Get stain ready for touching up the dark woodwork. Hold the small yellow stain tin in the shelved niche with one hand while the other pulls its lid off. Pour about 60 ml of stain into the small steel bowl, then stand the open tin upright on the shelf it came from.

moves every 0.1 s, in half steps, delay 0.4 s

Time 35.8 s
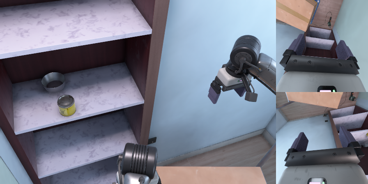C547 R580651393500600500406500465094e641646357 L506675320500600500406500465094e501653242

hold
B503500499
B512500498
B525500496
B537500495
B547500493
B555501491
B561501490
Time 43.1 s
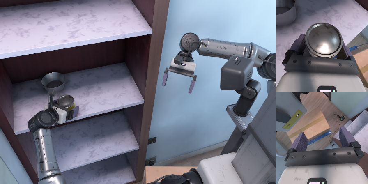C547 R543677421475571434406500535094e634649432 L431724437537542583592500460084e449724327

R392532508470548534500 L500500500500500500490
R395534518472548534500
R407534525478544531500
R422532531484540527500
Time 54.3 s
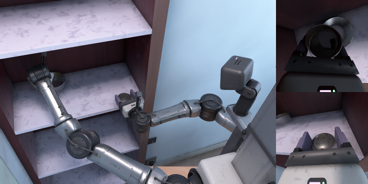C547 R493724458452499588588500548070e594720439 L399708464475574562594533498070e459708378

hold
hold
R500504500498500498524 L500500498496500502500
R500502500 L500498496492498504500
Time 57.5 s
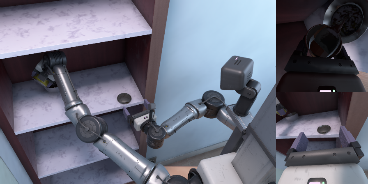C547 R506715433452500588588500548094e595716440 L399707462448582523579557476069e466699389

hold
L500500500502500498500
L500500500508500496500
L500498500516500491500
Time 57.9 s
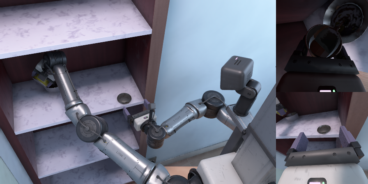C547 R506715433452500588588500548094e595716440 L399707462448582523579557476069e466699389

L498498498521500487500e483504477
L500498500525500483500
L500498500525500483500
L500500502527500482500
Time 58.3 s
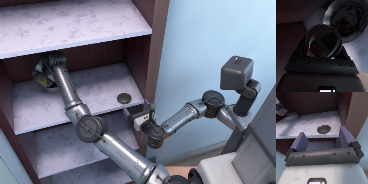C547 R506715434452500588588500548094e595716440 L399707462450583526580555479069e465700387

L500500502527500482500
L500502500527500480500
L502502500527502482500
L506504496527500482500
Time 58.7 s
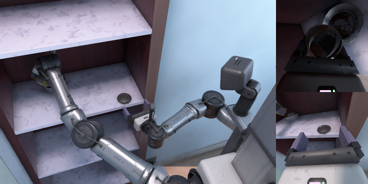C547 R506715434452500588588500548094e595716440 L399707462460582541587548488069e462702382

L513502487527500480500
L526500472527502478500
L538498460529504480500e465546408
L545502453529506480500
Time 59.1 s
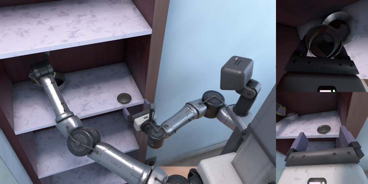C547 R506715434452500588588500548094e595716440 L399707462471576558593538497069e458708376

L551506453529506478500
L555508455529508478500
L558514457527508478500
L562528458527508478500
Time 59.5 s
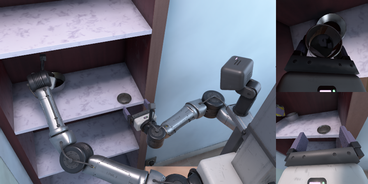C547 R506715434452500588588500548094e595716440 L405707456482566573597524502069e451717359

L560544462525508483500
L543554475515506489500
L523556489508504494500
L508544498
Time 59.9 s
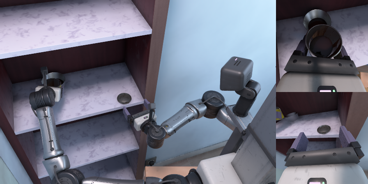C547 R506715434452500588588500548094e595716440 L416709447494553584600510501069e449722342

L500528498
L500516500
L500508500
L500504500
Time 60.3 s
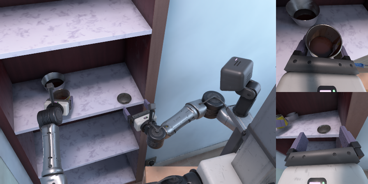C547 R506715434452500588588500548094e595716440 L425721442502542591600500497069e449719324

hold
hold
hold
L500502500500500500524
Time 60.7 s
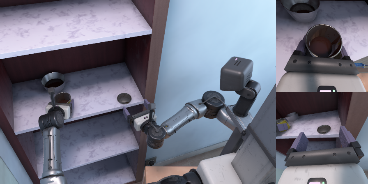C547 R506715434452500588588500548094e595716440 L425724442502542591600500497069e449719323

hold
hold
L500500500
hold
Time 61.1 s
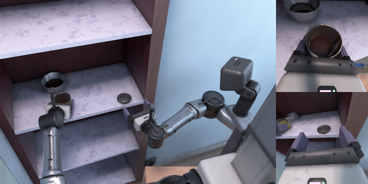C547 R506715434452500588588500548094e595716440 L425724442502542591600500497069e449719323

hold
hold
L500498492
L499494484
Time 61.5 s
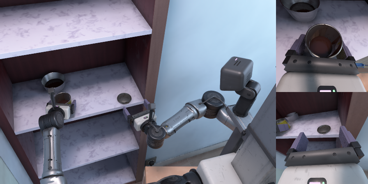C547 R506715434452500588588500548094e595716440 L425724441502542591600500497093e449719323

L498490468
L499484452
L498478440
L498472436
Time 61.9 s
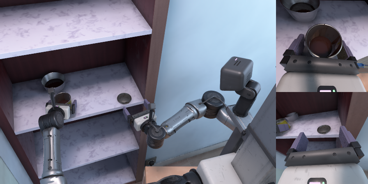C547 R506715434452500588588500548094e595716440 L425724441502542591600500497093e449719322

L498466436
L498462438
L499464444
L499468454
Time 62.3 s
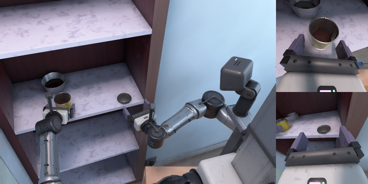C547 R506715434452500588588500548094e595716440 L425720432502542591600500498093e451710313

L500476470
L499484482
hold
hold
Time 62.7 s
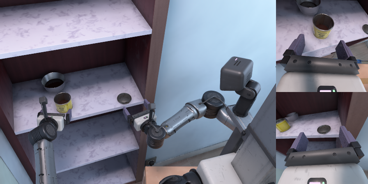C547 R506715434452500588588500548094e595716440 L425713418502542591600500498093e456699302

hold
hold
hold
L498498500
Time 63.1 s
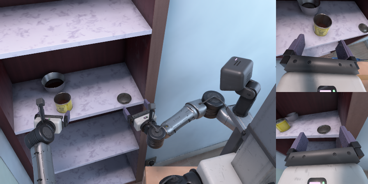C547 R506715434452500588588500548094e595716440 L425709414502542591600500497093e458697298

hold
hold
hold
hold
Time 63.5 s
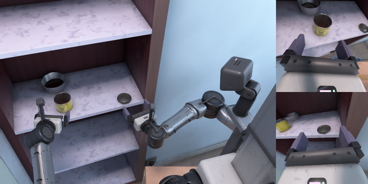C547 R506715434452500588588500548094e595716440 L425709414502542591600500497093e458697298

hold
hold
hold
hold
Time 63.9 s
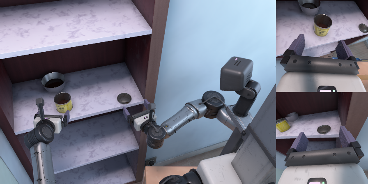C547 R506715434452500588588500548094e595716440 L425709414502542591600500497093e458697298

hold
hold
hold
hold
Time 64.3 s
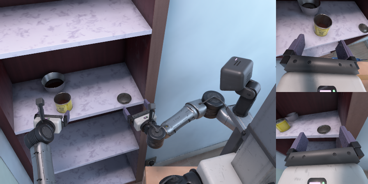C547 R506715434452500588588500548094e595716440 L425709414502542591600500497093e458697298

hold
hold
hold
hold
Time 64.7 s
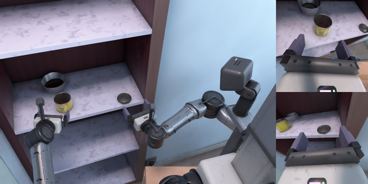C547 R506715434452500588588500548094e595716440 L425709414502542591600500497093e458697298

hold
hold
hold
hold
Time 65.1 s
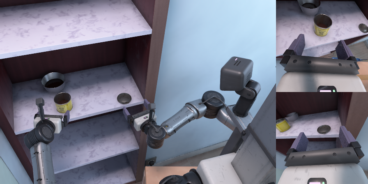C547 R506715434452500588588500548094e595716440 L425709414502542591600500497093e458697298

done
